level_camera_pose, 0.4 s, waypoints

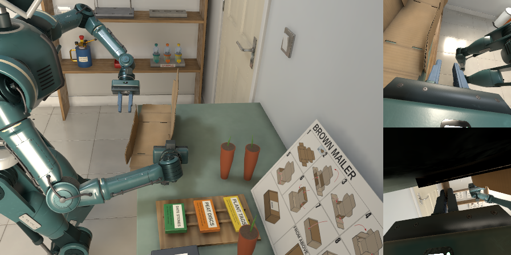R -40 723 970, -6 30 95, -100 0 -6, 5. L -236 727 1205, 4 64 -77, -100 0 -5, 28. Base. Camera 1609, 3 55 83, 100 -5 0
R490681493494530595400500494005 L441682551504564423400500495028 B500500500

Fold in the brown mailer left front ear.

R490681493494530595400500494000 L455682550504564423400500496050
